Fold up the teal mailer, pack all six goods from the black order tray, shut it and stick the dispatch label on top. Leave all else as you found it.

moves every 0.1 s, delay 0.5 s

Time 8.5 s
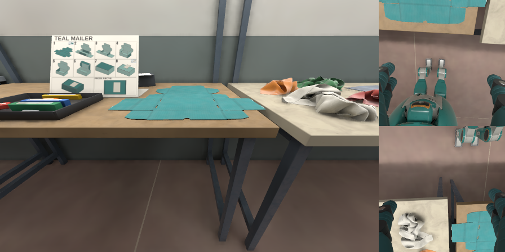C528 R577458277499600500400499500126t500425646i512574647m488574647e627426228 L517446309499600500600501501126t500575645i512426647m488426647e454421291 E500528

R501501505502502501500
R502502508503504501500
R502503512504505501500
R503503517506507502500
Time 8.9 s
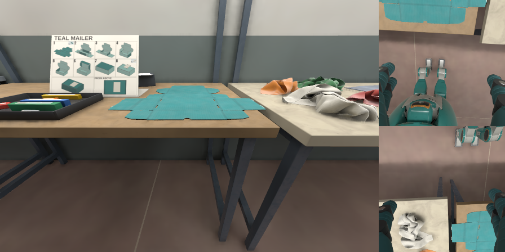C528 R577458277499600500400499500126t500425646i512574647m488574647e627426228 L517446309500600500600500501126t500575645i512426647m488426647e454421291 E500528

R504503521508509503500
R505504525509510504500
R506504529510511504500
R508504533512513504500
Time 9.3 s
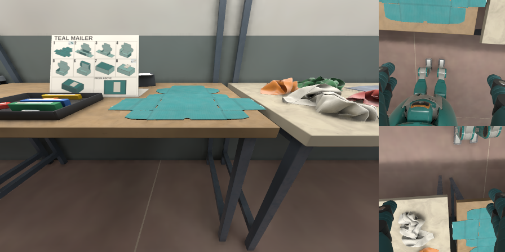C528 R577459280498600503400498504126t500425646i512574647m488574647e628427229 L517446309500600500600500501126t500575645i512426647m488426647e454421291 E500528

R509504536513514505500
R510504539514515506500
R511503542515516507500
R513502545516516507500e506517507
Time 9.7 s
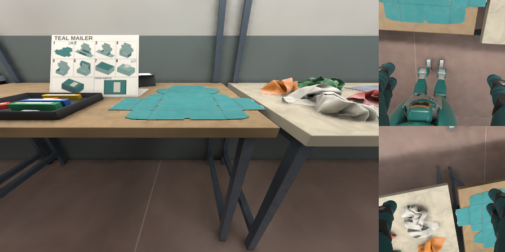C528 R579460290494599515402492518126t500425646i512574647m488574647e630431230 L517446309500600500600500501126t500575645i512426647m488426647e454421291 E500528

R514501547517516508500e505519511
R514500548518516508500e505522512
R515500549519516509500e504522512
R514499550520514509500e503522513
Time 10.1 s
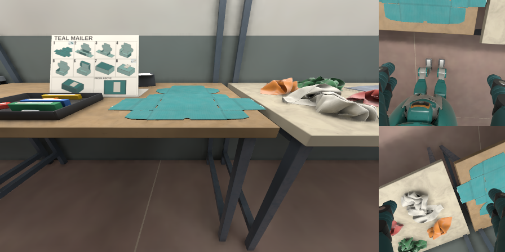C528 R583462304492594533408481534126t500425646i512574647m488574647e631435232 L517446309500600500600500501126t500575645i512426647m488426647e454421290 E500528

R512498549520513509500e502520513
R510497548521512510500e501522514
R507497547521510510500e500521514
R503497544521507509500e499522515
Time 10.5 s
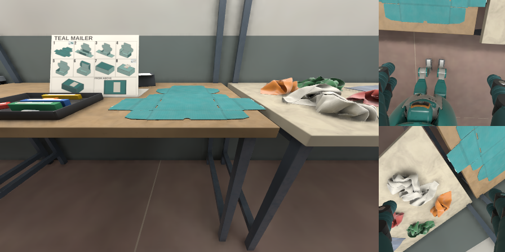C528 R590462328493580559424457549126t500425646i512574647m488574647e634445237 L517446310500600500600500501126t500575645i512426647m488426647e454421291 E500528

R498496542522504509500e497523516
R491498539521502509500e496524517
R483497535521499508500e494522518
R475497531520495507500e492521519
